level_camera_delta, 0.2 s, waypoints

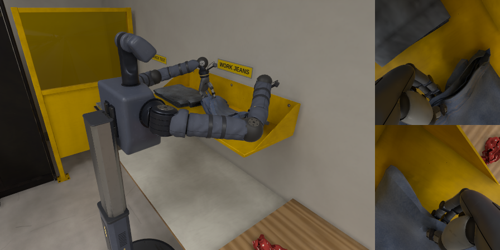R 335 520 1153, -37 63 69, 36 78 -52, 5, tips 18 36 124, 25 57 126, 4 55 125, -12 51 121, -28 51 110. L 168 520 1417, 51 63 -58, 36 -78 -52, 8, tips 16 -37 124, 20 -60 125, 3 -59 125, -13 -55 122, -28 -54 109. Base. Camera 1832, 0 45 89, 100 -1 0

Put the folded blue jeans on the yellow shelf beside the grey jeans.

R498512498499500499495t501531486i495481492m501493497r501497498l500500500 L497511499501500501492t503472487i500517493m501508496r500502499l500500500 B500500500
